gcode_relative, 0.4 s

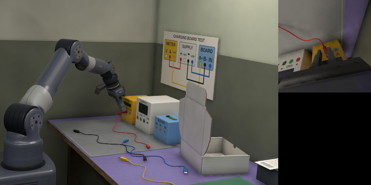R 641 346 877, 43 -1 -90, 1 100 0, 21. Base. Camera -301 -1530 1369, 47 86 -19, 88 -47 6

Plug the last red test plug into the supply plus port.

G91 G1 X-18.3 Y-72.9 Z18.8 A-0.1 B0.0 C-19.1 S30.8
